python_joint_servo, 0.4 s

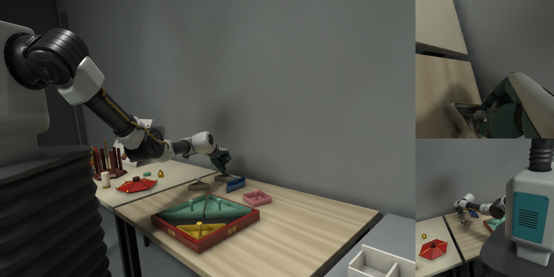R joints 37 11 46 -6 -33 -10, 660 -399 43, 19 -36 -91, 98 8 17, 4, tips 15 32 124, 16 57 125, 7 44 70, -10 40 62, -21 40 56. Torso joints 377. Base. Camera -516 -646 408, 95 25 -17, 24 -97 -9
arm.servo_j([0.654, 0.192, 0.800, -0.100, -0.574, -0.171])
arm.gripper.move(0.004)
arm.move_thumb(0.015, 0.032, 0.124)
arm.move_index(0.016, 0.057, 0.125)
arm.move_middle(0.007, 0.044, 0.070)
arm.move_ring(-0.010, 0.040, 0.062)
arm.move_little(-0.021, 0.040, 0.056)
torso.move(0.377)
base.move(0.000, 0.000, 0.000)

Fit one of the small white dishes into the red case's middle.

arm.servo_j([0.607, 0.211, 1.028, -0.056, -0.753, -0.199])
arm.gripper.move(0.000)
arm.move_thumb(0.016, 0.044, 0.120)
arm.move_index(0.018, 0.045, 0.121)
arm.move_middle(0.007, 0.044, 0.065)
arm.move_ring(-0.010, 0.040, 0.059)
arm.move_little(-0.021, 0.040, 0.053)
